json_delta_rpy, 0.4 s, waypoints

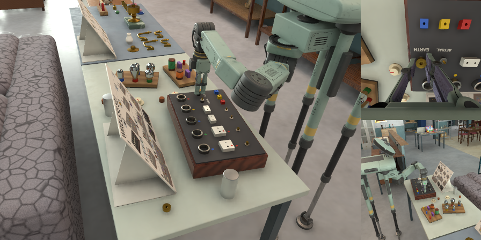R 505 -136 102, 1 0 -100, 10 99 0, 22. Base. Camera 966 831 727, -29 -75 -60, -94 34 3

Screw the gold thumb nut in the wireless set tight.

{"arm": {"position": {"x": 0.2, "y": 0.1, "z": -0.1}, "rotation": {"roll": 0.7, "pitch": 0.7, "yaw": -48.9}, "grip": 0.31}}
